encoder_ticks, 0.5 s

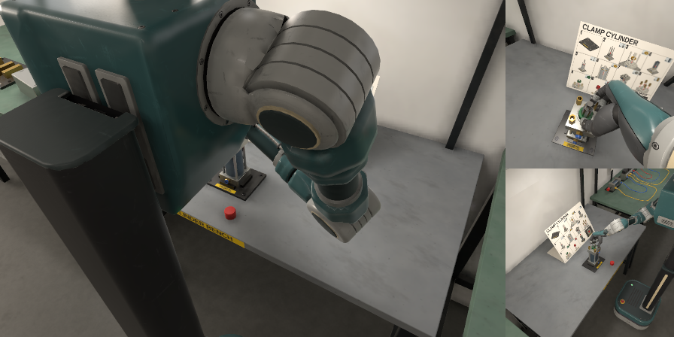R joints 24 5 -70 103 -8 -78 86, 406 210 192, 3 41 -91, 100 -7 0, 14, tips 16 26 124, 15 68 125, 6 43 75, -10 40 66, -21 40 59. Torso joints 900. Base. Camera -216 -287 771, 61 42 -67, 53 -85 -6
2322,2102,1255,3222,1958,1166,3027,14,16,26,124,15,68,125,6,43,75,-10,40,66,-21,40,59,900,0,0,2048

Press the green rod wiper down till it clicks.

2322,2100,1256,3219,1962,1163,3024,19,14,21,125,15,72,126,5,44,74,-10,40,66,-21,40,59,900,0,0,2048
